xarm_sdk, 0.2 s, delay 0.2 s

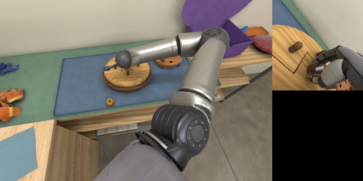R 448 -324 93, 2 -10 -99, 75 -66 8, 20, tips 12 25 104, 18 57 105, 3 58 106, -10 51 102. Base. Head -45 61. Camera 97 -49 608, 34 -34 -87, -71 -70 0
arm.set_servo_cartesian([448.4, -323.8, 93.2, 175.2, 3.7, 48.5])
arm.set_gripper_position(207)
arm.move_thumb(11.6, 25.3, 103.7)
arm.move_index(18.1, 57.0, 105.2)
arm.move_middle(3.4, 58.0, 106.4)
arm.move_ring(-10.2, 50.8, 102.0)
base.move(0.0, 0.0, 0.0)
head.move(-45.2, 60.8)

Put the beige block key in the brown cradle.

arm.set_servo_cartesian([447.7, -322.9, 111.6, 175.3, 4.1, 48.0])
arm.set_gripper_position(225)
arm.move_thumb(11.7, 24.3, 103.7)
arm.move_index(18.0, 58.3, 105.2)
arm.move_middle(3.3, 59.2, 106.6)
arm.move_ring(-10.2, 51.5, 102.0)
head.move(-45.1, 60.8)
